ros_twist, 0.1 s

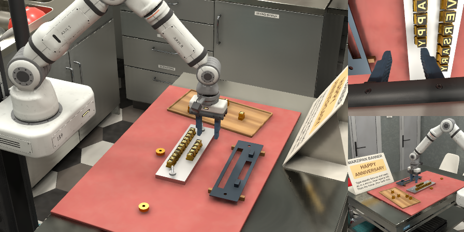R 596 165 949, 0 0 -100, -100 -4 0, 47. Base. Camera 1153 -1273 1982, -36 77 -53, 91 41 -2

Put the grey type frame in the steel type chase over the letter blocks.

twist: {linear: {x: 0.230, y: -0.145, z: 0.001}, angular: {x: -0.03, y: 0.00, z: 0.00}}
gripper: {position: 0.082}
cmd_vel: {linear: {x: 0.000, y: 0.000}, angular: {z: 0.00}}
